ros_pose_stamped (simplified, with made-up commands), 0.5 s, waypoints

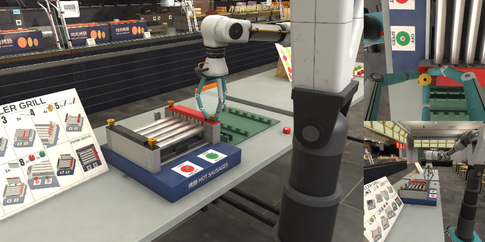R 396 -232 936, 0 0 -100, 79 -61 0, 21, tips 0 -16 198, 17 4 199, -12 12 199. Base. Camera -140 641 1326, 57 -73 -37, -80 -61 -2
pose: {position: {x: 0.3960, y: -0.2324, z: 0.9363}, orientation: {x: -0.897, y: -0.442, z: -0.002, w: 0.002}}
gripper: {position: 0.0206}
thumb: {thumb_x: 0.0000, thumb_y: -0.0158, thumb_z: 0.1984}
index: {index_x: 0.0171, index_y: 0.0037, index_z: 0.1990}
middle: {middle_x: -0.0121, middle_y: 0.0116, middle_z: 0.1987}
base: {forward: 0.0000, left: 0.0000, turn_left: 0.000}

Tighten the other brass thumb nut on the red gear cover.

pose: {position: {x: 0.3957, y: -0.2317, z: 0.9387}, orientation: {x: -0.898, y: -0.440, z: -0.002, w: 0.002}}
gripper: {position: 0.0279}
thumb: {thumb_x: 0.0000, thumb_y: -0.0194, thumb_z: 0.1974}
index: {index_x: 0.0195, index_y: 0.0072, index_z: 0.1982}
middle: {middle_x: -0.0158, middle_y: 0.0124, middle_z: 0.1987}
base: {forward: 0.0000, left: -0.0001, turn_left: 0.000}
